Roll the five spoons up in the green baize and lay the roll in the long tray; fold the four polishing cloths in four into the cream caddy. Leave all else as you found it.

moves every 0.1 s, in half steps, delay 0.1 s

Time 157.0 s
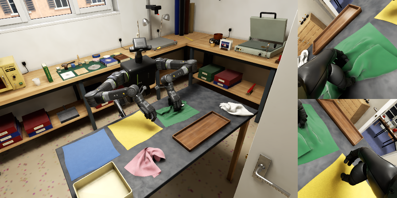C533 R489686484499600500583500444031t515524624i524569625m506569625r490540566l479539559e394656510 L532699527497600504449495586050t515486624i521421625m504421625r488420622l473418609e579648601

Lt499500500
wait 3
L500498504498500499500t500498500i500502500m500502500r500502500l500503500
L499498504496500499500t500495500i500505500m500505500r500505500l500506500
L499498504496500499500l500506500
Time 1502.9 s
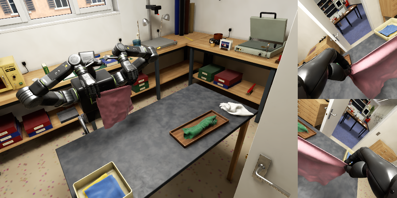C533 R418625465514598490558483421000t515551621i524555627m503546625r487547622l473549609e335611450 L462624497506598483443517580000t514457623i517445625m503447625r488450621l472449609e497609578

hold
hold
hold
hold
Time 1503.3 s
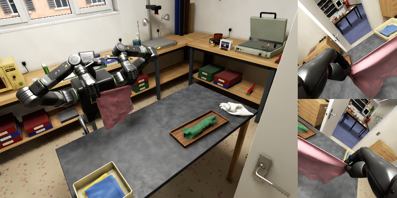C533 R418625465514598490558483421000t515551621i524555627m503546625r487547622l473549609e335611450 L462624497506598483443517580000t514457623i517445625m503447625r488450621l472449609e497609578

hold
hold
hold
hold
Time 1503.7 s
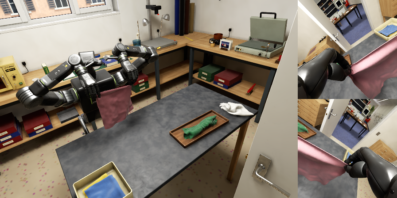C533 R418625465514598490558483421000t515551621i524555627m503546625r487547622l473549609e335611450 L462624497506598483443517580000t514457623i517445625m503447625r488450621l472449609e497609578

hold
hold
hold
hold
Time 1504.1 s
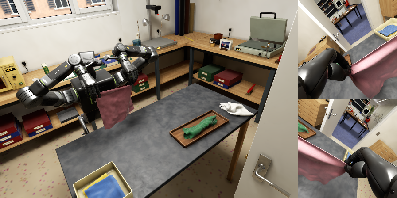C533 R418625465514598490558483421000t515551621i524555627m503546625r487547622l473549609e335611450 L462624497506598483443517580000t514457623i517445625m503447625r488450621l472449609e497609578

hold
hold
R496502500 L500502504
R495506502500502500500 L500506506502498501500
R492514505504502501500 L496514509504498501500
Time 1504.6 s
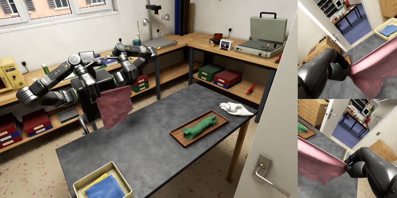C533 R418625465514598490558483421000t515551621i524555627m503546625r487547622l473549609e335611450 L462625497506598483442517580000t514457623i517445625m503447625r488450621l472449609e497609578

R491520507505502504500 L494520511506500502500
R489526511507500505500 L493528512507500505500
R489530513507500505500 L492532514509500505500
R488534515507500505500 L490534515509500505500
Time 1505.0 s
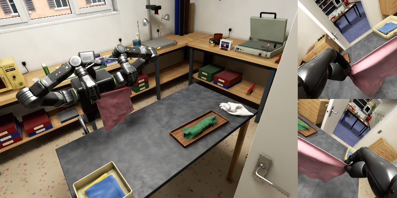C533 R417629467512599493559488420000t515551621i524555627m503546625r487547622l473549609e335613449 L461629499503599486442513580000t514457623i517445625m503447625r488450621l472449609e498611578

R489534513509502505500 L490534515509500505500
R491534512509502505500 L491534514509500505500e503506503
R495532509508502507500 L494534511509500505500
R497532503506500507500 L499532504509500504500
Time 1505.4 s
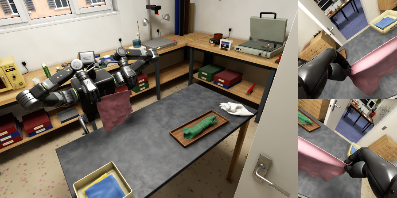C533 R415635469509600498559493419000t515551621i524555627m503546625r487547622l473549609e335614448 L459635501499600491442507581000t514457623i517445625m503447625r488450621l472449609e499612578

R501532496507500505500 L503532497507500503500
R506532489507500505500 L508532490507500505500
R510532485507500505500 L511532487507500505500
R513532482505500504500e501514492 L515532484507500505500
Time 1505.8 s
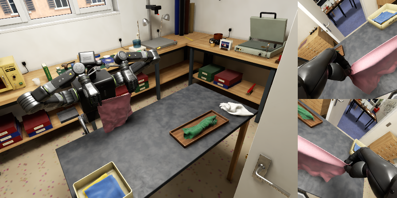C533 R416643469504600503559500419000t515551621i524555627m503546625r487547622l473549609e336618446 L460643500496600496441500581000t514457623i517445625m503447625r488450621l472449609e501615577

R514532480506502502500e501516492 L515532482506500502500
R512530479506502502500 L513532482506500502500
R515532478505500504500 L514532480506500502500
R515532476505500504500 L517530477505500504500
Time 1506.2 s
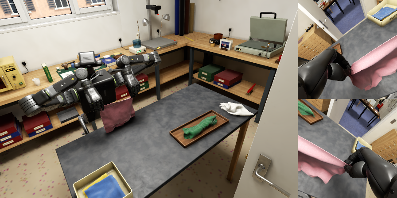C533 R418648466502600506559504419000t515551621i524555627m503546625r487547622l473549609e336621444 L462648497493600500441496581000t514457623i517445625m503447625r488450621l472449609e502618575

R518532475505500504500 L520530475505500504500
R518530475506502502500 L520530475507500505500
R518530475505502504500 L520530475507500503500i502520491
R519530473505500504500 L520530475506500502500e504512484
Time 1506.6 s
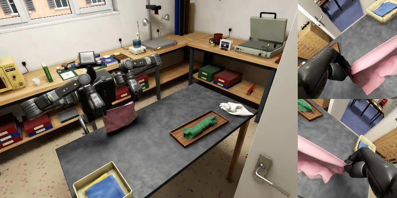C533 R422654461499599510559509420000t515551621i524555627m503546625r487547622l473549609e338625442 L465654492490599504442491581000t514457623i517445625m503447625r488450621l472449609e504621572

R519530473505500504500 L520530475505500504500e503512486
R518530475506500502500 L518530475505500504500i496519491r500501500e504514484
R518530475505502504500 L518530475505500504500i494518492e503516480
R519528473505500504500 L519530473505500504500t503473485e502516477
